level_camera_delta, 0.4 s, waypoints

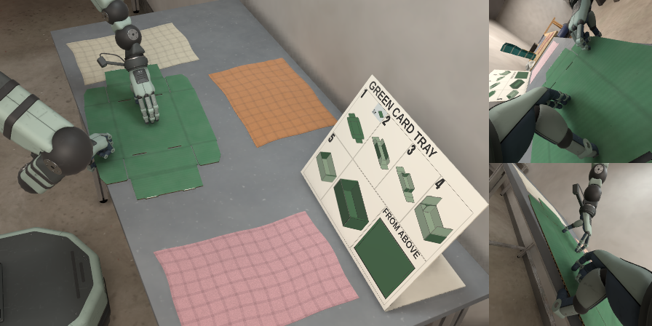R -341 988 1078, 22 92 33, 51 -40 76, 25, tips 14 13 90, 13 65 91, 6 36 62, -9 34 56. L -261 969 1252, 3 100 -2, -42 3 91, 81, tips 13 10 103, 18 -89 104, 4 -90 105, -11 -90 102. Base. Camera 982, 1 68 73, 100 -2 0

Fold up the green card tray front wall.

R501495500500501500499t500501500i500499500m500500500r500500500 L496510503500499501491t505497501m500507501
